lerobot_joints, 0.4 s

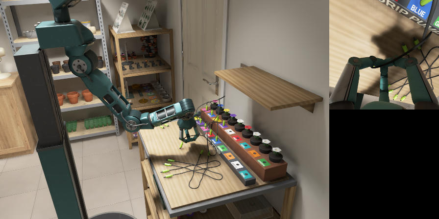R joints 20 27 85 44 -110 90, 531 -78 65, 12 0 -99, -11 -99 -1, 0, tips 0 -7 138, 5 3 140, -6 3 140. Torso joints 733. Base. Camera 115 -1185 808, 23 87 -43, 96 -28 -5
{"j1.pos": 19.5, "j2.pos": 26.7, "j3.pos": 85.2, "j4.pos": 43.9, "j5.pos": -109.6, "j6.pos": 90.5, "grip.pos": 0, "thumb_x.pos": 0.0, "thumb_y.pos": -7.1, "thumb_z.pos": 138.3, "index_x.pos": 5.4, "index_y.pos": 3.1, "index_z.pos": 139.7, "middle_x.pos": -6.0, "middle_y.pos": 3.5, "middle_z.pos": 140.3, "t1.pos": 733.1, "forward.pos": 0.0, "left.pos": 0.0, "turn_left.pos": 0.0}

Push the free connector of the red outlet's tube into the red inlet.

{"j1.pos": 19.1, "j2.pos": 29.1, "j3.pos": 74.1, "j4.pos": 41.7, "j5.pos": -106.0, "j6.pos": 86.9, "grip.pos": 0, "thumb_x.pos": 0.0, "thumb_y.pos": 2.7, "thumb_z.pos": 131.4, "index_x.pos": -8.3, "index_y.pos": -4.7, "index_z.pos": 128.1, "middle_x.pos": 8.3, "middle_y.pos": -5.1, "middle_z.pos": 128.6, "t1.pos": 733.1, "forward.pos": 0.0, "left.pos": 0.0, "turn_left.pos": 0.0}
